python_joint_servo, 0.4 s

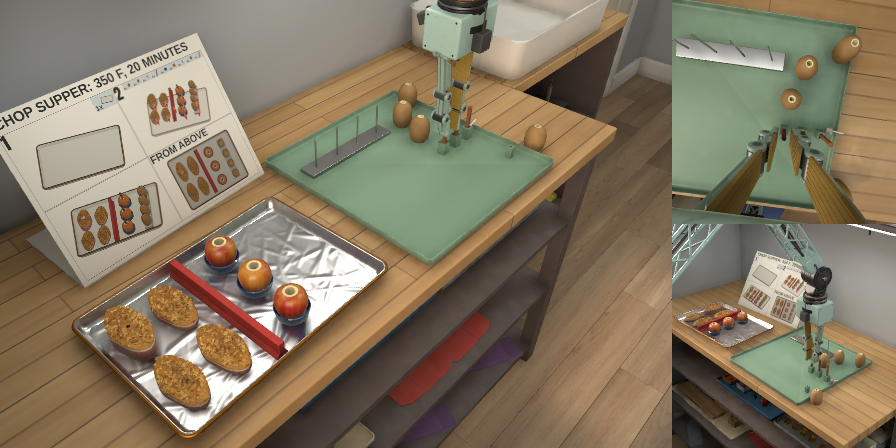R joints 8 43 100 0 37 -9, 815 -113 84, 0 0 -100, 1 -100 0, 24. Torso joints 158. Camera 211 810 728, 54 -53 -65, -71 -71 -1
arm.servo_j([0.143, 0.748, 1.748, 0.000, 0.647, -0.150])
arm.gripper.move(0.024)
torso.move(0.158)

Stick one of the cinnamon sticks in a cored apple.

arm.servo_j([0.141, 0.747, 1.754, -0.008, 0.637, -0.141])
arm.gripper.move(0.000)
